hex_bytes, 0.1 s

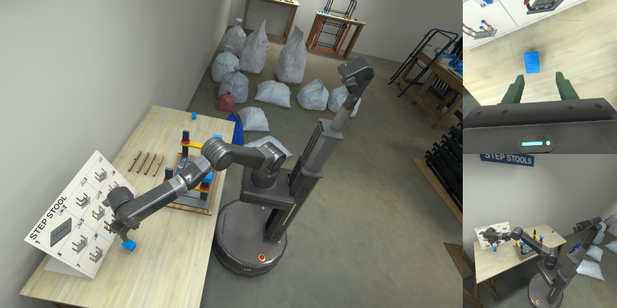R -258 940 469, 1 100 0, 36 -1 93, 56. Base. Camera 1047, 11 68 72, 99 -16 0

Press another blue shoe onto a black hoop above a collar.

81C7CC8227F88078107E5800800800
